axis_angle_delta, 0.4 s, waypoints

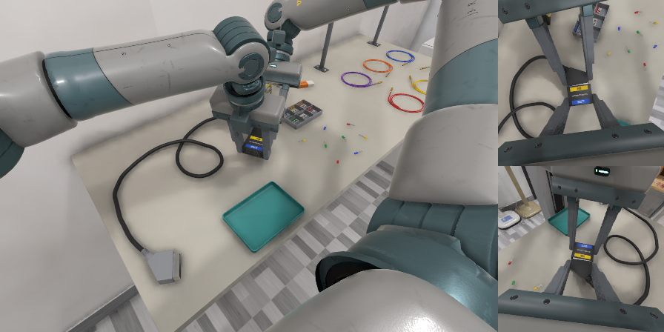R 467 -390 46, -34 53 -78, 84 53 -1, 49. L 437 -337 42, 12 -22 -97, -87 -48 0, 54. Camera 117 -55 448, 52 -44 -73, -64 -77 0

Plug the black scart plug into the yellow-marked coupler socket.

right position: -0.7 0.5 0.1; rotation: 0.33 0.16 -0.93 3.2; gripper: 3.9
left position: -0.1 -0.5 0.0; rotation: -0.27 -0.10 0.96 3.7; gripper: 4.4
